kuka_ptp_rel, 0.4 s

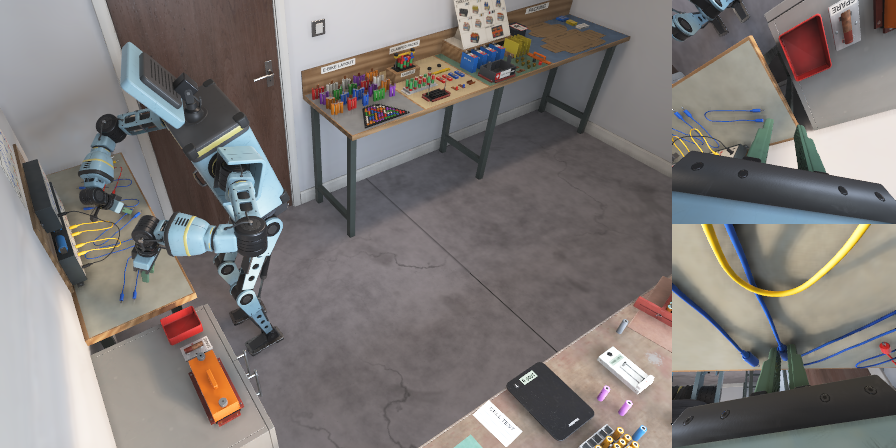R joints 97 35 -112 88 97 -94 -156, 388 -268 16, -50 -29 -82, 50 -87 0, 11. L joints 124 81 -101 120 95 -78 1, 417 377 233, 20 -16 -97, 61 79 0, 30. Torso joints 475. Base. Camera 435 1616 1432, -37 -63 -68, -85 52 -2

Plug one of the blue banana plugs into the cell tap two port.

R: PTP_REL {A1 7.37, A2 5.39, A3 3.53, A4 8.52, A5 8.58, A6 -5.05, A7 10.59}
R: GRIP(0.0)
L: PTP_REL {A1 -0.07, A2 0.01, A3 -0.06, A4 0.02, A5 -0.04, A6 0.06, A7 0.01}
